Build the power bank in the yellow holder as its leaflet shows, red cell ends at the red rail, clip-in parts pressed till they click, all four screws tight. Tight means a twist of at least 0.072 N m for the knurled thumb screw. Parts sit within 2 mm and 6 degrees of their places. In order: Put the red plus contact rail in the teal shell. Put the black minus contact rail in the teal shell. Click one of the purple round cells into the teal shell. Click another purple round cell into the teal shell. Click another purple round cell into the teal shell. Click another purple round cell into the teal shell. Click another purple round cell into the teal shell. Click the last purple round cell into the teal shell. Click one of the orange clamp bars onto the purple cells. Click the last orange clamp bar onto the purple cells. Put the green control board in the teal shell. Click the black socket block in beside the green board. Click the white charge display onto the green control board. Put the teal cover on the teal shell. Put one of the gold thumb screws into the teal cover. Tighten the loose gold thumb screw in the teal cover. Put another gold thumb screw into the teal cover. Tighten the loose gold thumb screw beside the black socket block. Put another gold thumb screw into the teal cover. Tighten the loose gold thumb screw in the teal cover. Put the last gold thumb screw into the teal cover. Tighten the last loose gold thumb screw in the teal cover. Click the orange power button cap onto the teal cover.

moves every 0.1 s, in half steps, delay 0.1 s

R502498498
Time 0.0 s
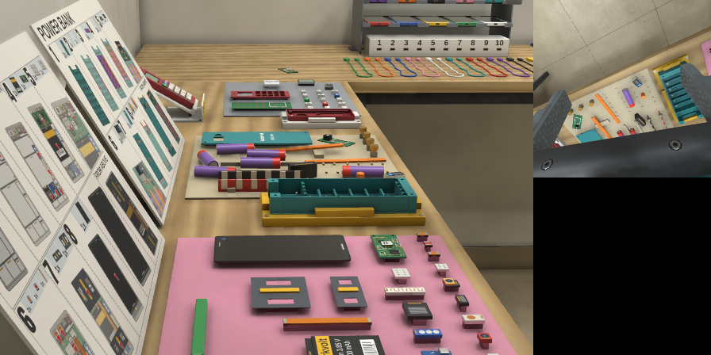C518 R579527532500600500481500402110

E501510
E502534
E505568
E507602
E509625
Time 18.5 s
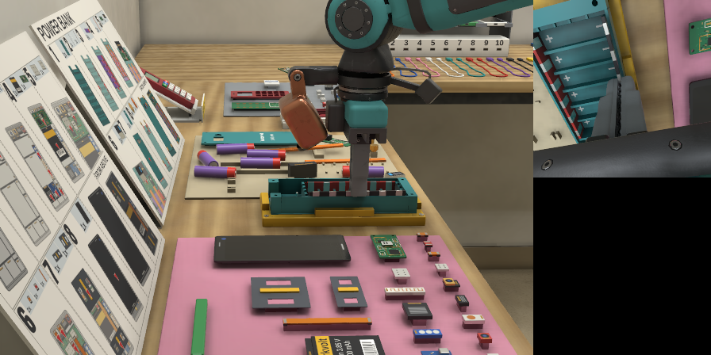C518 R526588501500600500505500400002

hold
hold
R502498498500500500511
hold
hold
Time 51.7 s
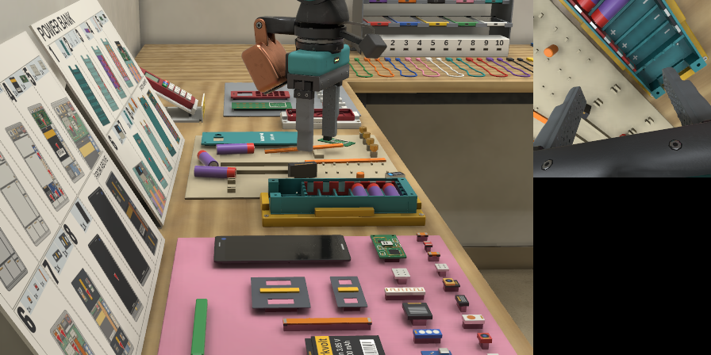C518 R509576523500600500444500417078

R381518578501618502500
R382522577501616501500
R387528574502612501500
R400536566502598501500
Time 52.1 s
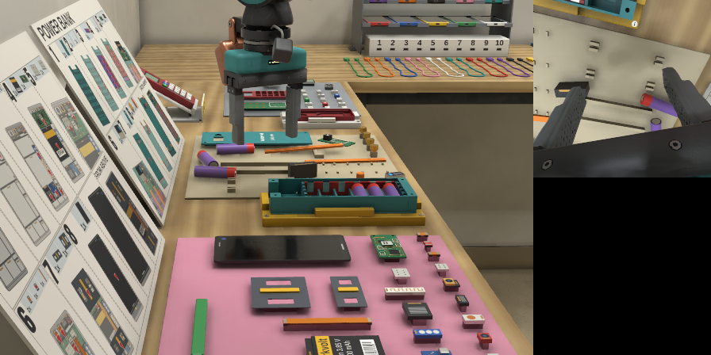C518 R489579536500600500404500473078

R418542556500582500500
R440538538500558500500
R461530525500540500500
R479516513
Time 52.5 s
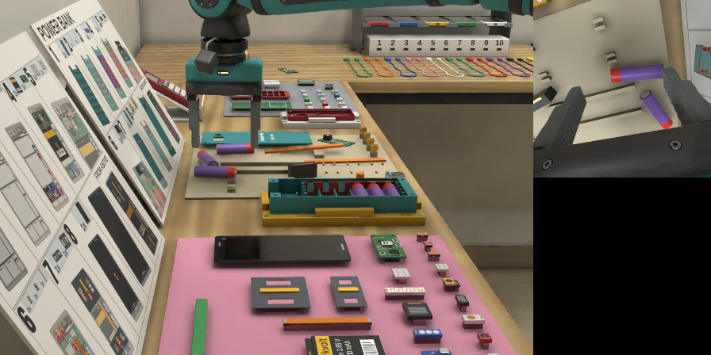C518 R477586544500600499400500510078

hold
hold
hold
hold
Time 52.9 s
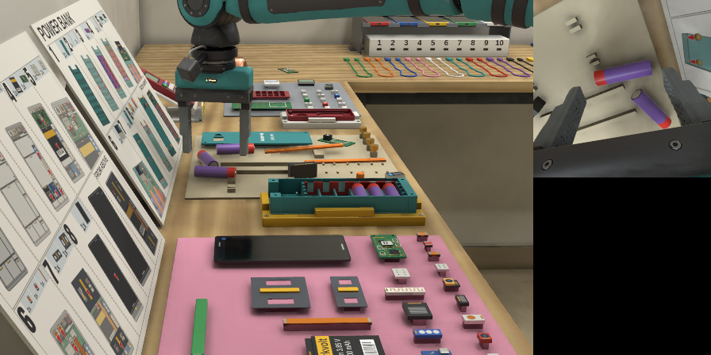C518 R476587545500600500401500514078

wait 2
R502504498
R502510498
R502520498
R502526498
R502528498
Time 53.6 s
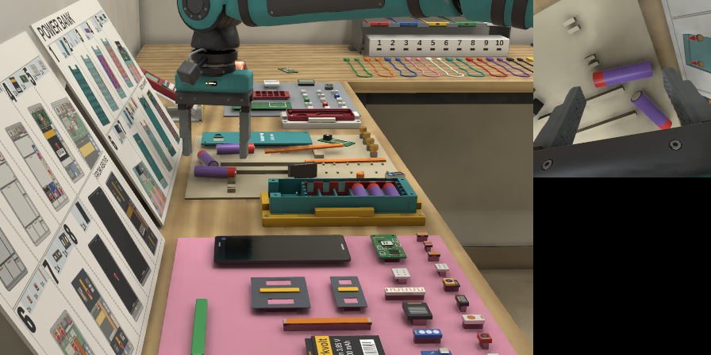C518 R476589545500600500401500514078

R502526498
R502518498
hold
hold
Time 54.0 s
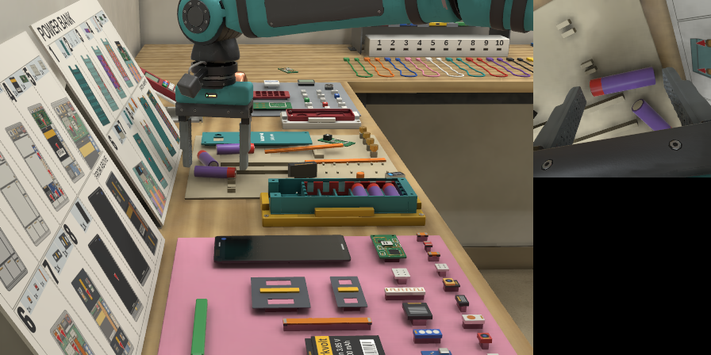C518 R476593545500600500401500514078

hold
R502498498500500500460
R502498498500500500460
R502498498500500500460
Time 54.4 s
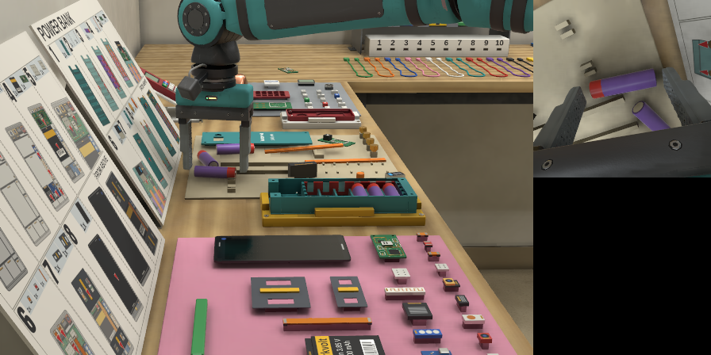C518 R476594545500600500401500514064

R502496498502500500490
R502496498502500500490
R502496498500500500490
hold
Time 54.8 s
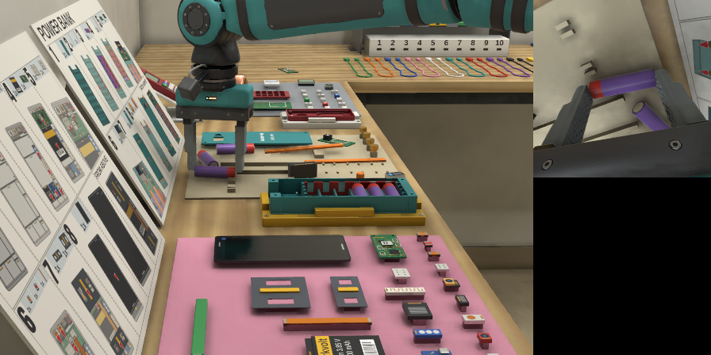C518 R476594545500600500401500514064

hold
hold
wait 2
R500484498
R502466498
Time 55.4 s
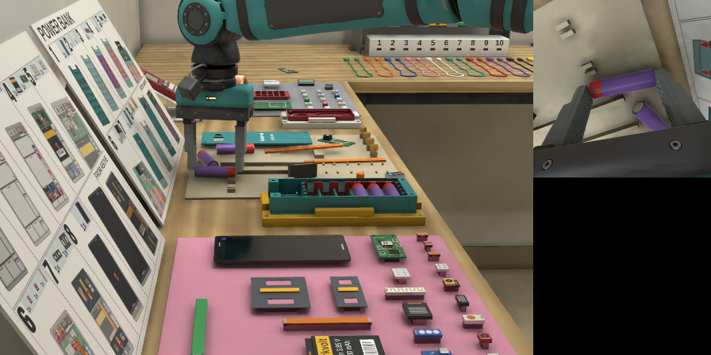C518 R476593545500600500401500514064

R503438495502498500500
R511412490502490500500
R527398478500472500500
R548400463500452500500
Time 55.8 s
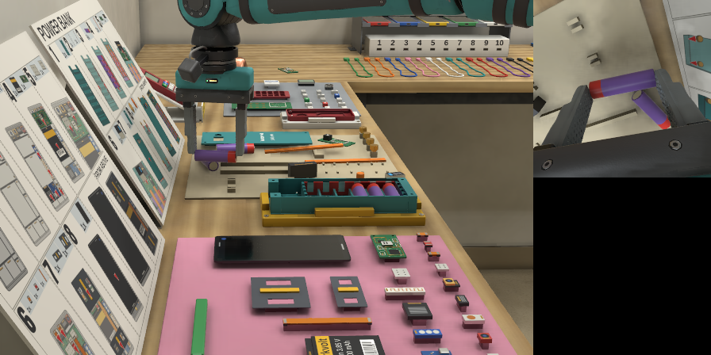C518 R477583544500600500400500510064

R571422445500426500500
R590452431500406500500
R603480420500392500500
R612498416500384500500
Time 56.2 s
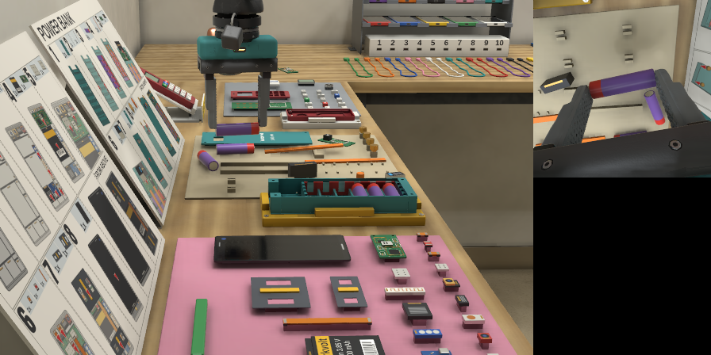C518 R491574533500600500409500460064

R615508413500380500500
R615514412500378500500
R615518412500378500500
R613522415500382500500
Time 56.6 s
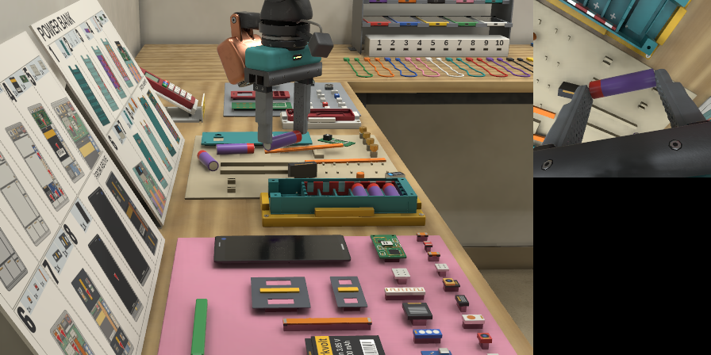C518 R506576522500600501444500417064

R603530423500394500500
R588536433500408500500
R566536449498432499500
R544528464498452498500
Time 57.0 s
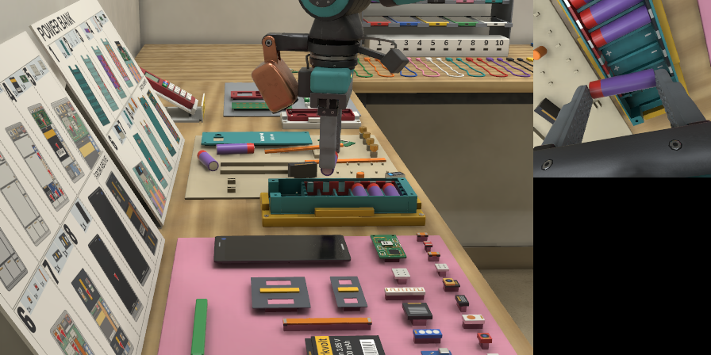C518 R520581511500600501493501400064

R527516480
R512508490500486500500
hold
hold
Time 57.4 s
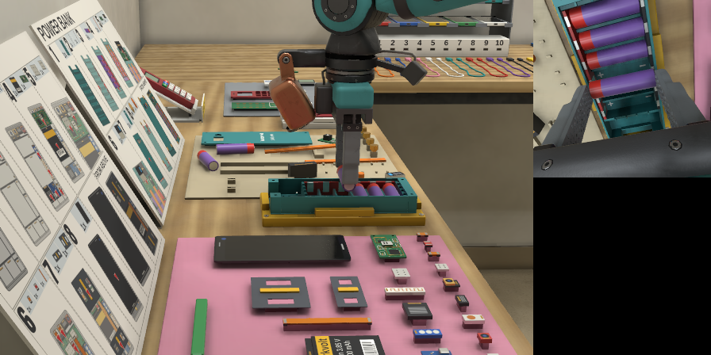C518 R523584509500600500505500400064

R502496498
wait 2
R502498500
R500500500
R500506500
R500510500
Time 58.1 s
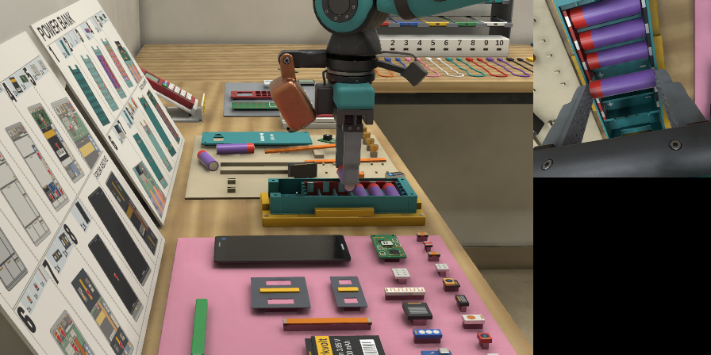C518 R523584509500600500505500400064

R502518498
R502522498
R502518498
hold
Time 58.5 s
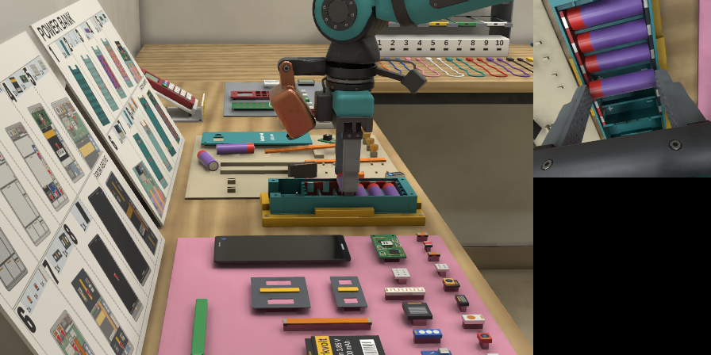C518 R523587509500600500505500400064

hold
hold
hold
R502498498500500500510
R502498498500500500507
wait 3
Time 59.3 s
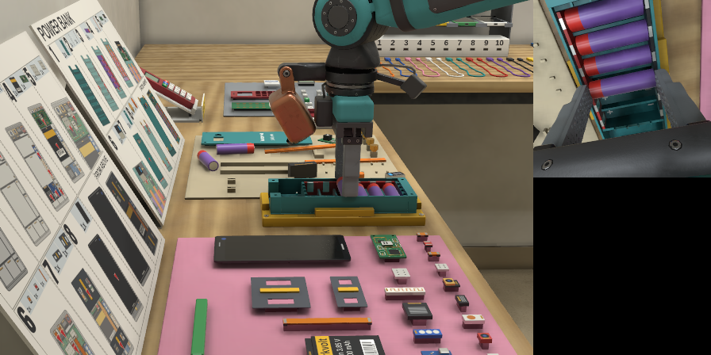C518 R523588509500600500505500400071

hold
R500494498
R500488498
R500486498
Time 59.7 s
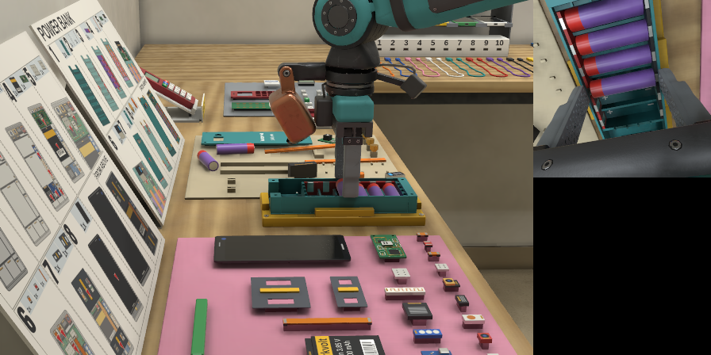C518 R523588509500600500505500400071

hold
hold
hold
R502498498500500500465
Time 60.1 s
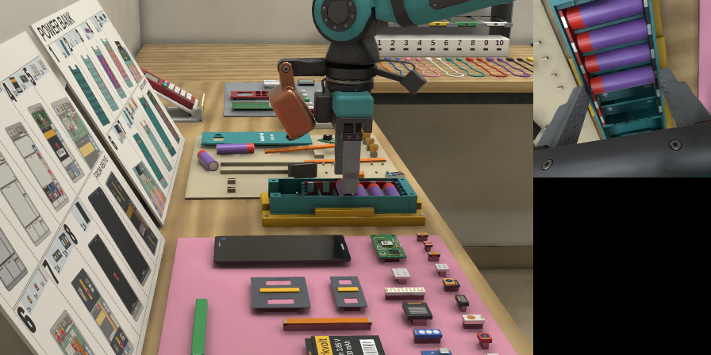C518 R523587509500600500505500400071

hold
hold
hold
hold
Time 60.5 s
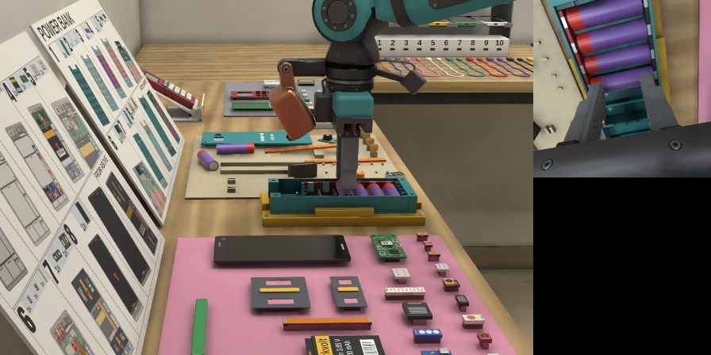C518 R523587509500600500505500400036

hold
R502502498
R502510498
R502518498
R500522498
R500520498
